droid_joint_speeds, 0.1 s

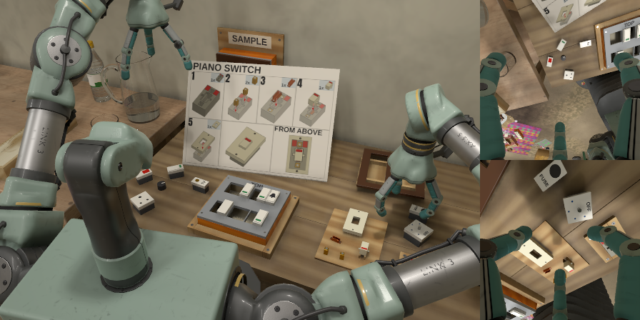R joints 126 67 -111 101 -116 123 -16, 432 -418 97, 0 1 -100, -99 -11 0, 81, tips 0 -49 146, 42 24 146, -42 24 146. L joints 136 6 -132 31 -100 151 -134, 549 167 341, 0 0 -100, 0 -100 0, 142, tips 0 82 147, 71 -41 147, -71 -41 147. Torso joints 188. Base. Camera -273 -247 707, 78 21 -59, 23 -97 -4

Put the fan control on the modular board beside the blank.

[-0.08, 0.17, -0.12, -0.11, -0.08, -0.16, -0.65, 0.43, 0.000, 0.000, 0.000, 0.000, 0.000, 0.000, 0.000, 0.000, 0.000, 0.00, 0.00, 0.00, 0.00, 0.00, 0.00, 0.00, 0.00, 0.000, 0.000, 0.000, 0.000, 0.000, 0.000, 0.000, 0.000, 0.000, 0.000, 0.000, 0.000, 0.00]
